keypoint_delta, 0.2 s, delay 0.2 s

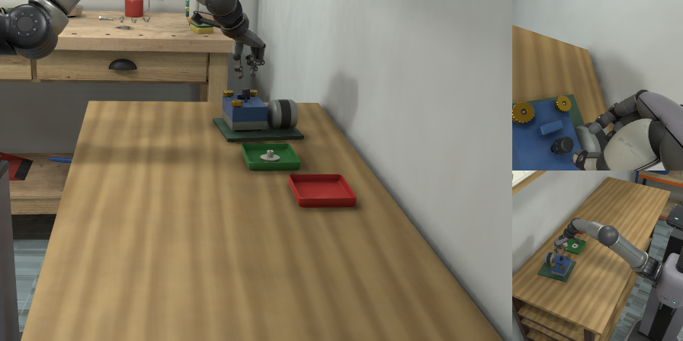R -4 401 1778, 0 100 0, 74 0 68, 13, tips 13 21 104, 13 57 105, 5 36 62, -9 34 55. Base. Camera 549, 1 34 94, 100 -4 0

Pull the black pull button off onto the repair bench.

R500510501497501496504501502t499498500i499502500m500500500r500500500 B500500500
